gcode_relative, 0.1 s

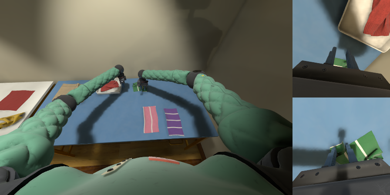R 898 -15 848, -1 -1 -100, 27 96 -1, 31. L 919 198 900, 1 -1 -100, 98 20 1, 31. Base. Camera 145 -2 1667, 61 -4 -79, -6 -100 0

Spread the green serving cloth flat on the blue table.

T2 G91 G1 X0.3 Y0.3 Z0.6 A0.2 B-0.1 C-0.4 S31.2
